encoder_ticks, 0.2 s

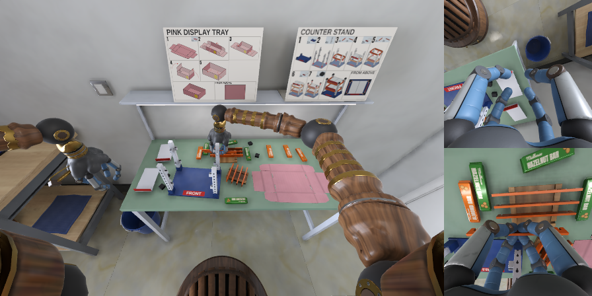R joints 18 81 -95 82 79 -81 -157, 747 18 88, 6 2 -100, -74 -67 -6, 8, tips 0 -14 178, 13 -1 177, -1 13 177, -13 1 177. L joints 90 109 -106 124 97 -66 -36, 476 520 187, 0 0 -100, -42 91 0, 47, tips 0 33 179, 33 0 179, 0 -33 179, -33 0 179. Torso joints 320. Base. Head 0 46. Camera 117 2 765, 69 0 -72, 0 -100 0
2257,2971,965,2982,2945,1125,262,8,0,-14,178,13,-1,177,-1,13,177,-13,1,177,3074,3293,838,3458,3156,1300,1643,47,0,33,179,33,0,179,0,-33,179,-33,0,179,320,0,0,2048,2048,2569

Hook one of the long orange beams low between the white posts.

2184,2983,982,2933,2982,1094,319,0,-1,-3,172,0,4,169,3,0,168,0,-5,168,3075,3293,838,3460,3156,1300,1644,47,0,34,179,33,-1,179,0,-33,179,-34,1,179,321,0,0,2048,2048,2569
